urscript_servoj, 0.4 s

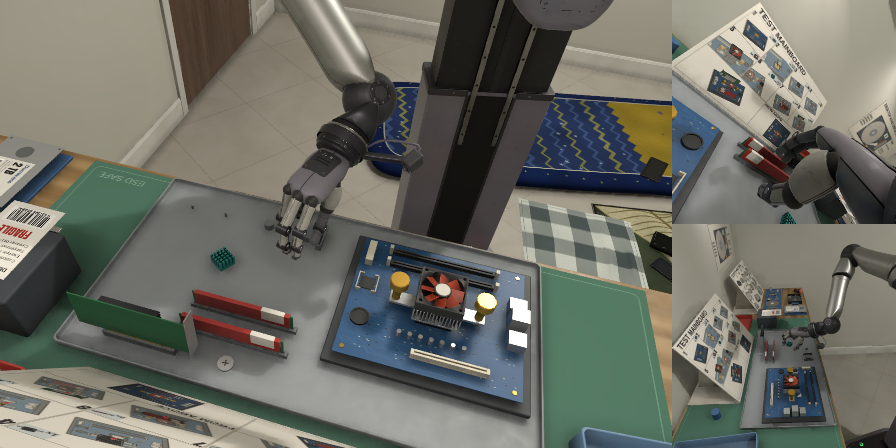R joints 139 77 -6 128 -7 68 -50, 421 -361 891, 37 -20 -91, 75 -52 42, 38, tips 13 13 105, 20 64 106, 5 64 105, -8 34 55. Torso joints 817. Base. Camera 832 -347 1361, -69 4 -73, 0 100 6
servoj([2.4298, 1.3387, -0.1070, 2.2385, -0.1222, 1.1885, -0.8640])
rq_move(134)
set_thumb([0.013, 0.013, 0.105])
set_index([0.020, 0.064, 0.106])
set_middle([0.005, 0.064, 0.105])
set_ring([-0.008, 0.034, 0.055])
set_torso([0.817])
set_base([0.000, 0.000, 0.0000])

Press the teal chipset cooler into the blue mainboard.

servoj([2.6408, 1.1515, -0.3959, 2.0287, 0.2552, 0.7924, -0.8284])
rq_move(141)
set_thumb([0.013, 0.015, 0.105])
set_index([0.020, 0.064, 0.105])
set_ring([-0.008, 0.034, 0.056])
set_base([0.000, 0.000, 0.0001])
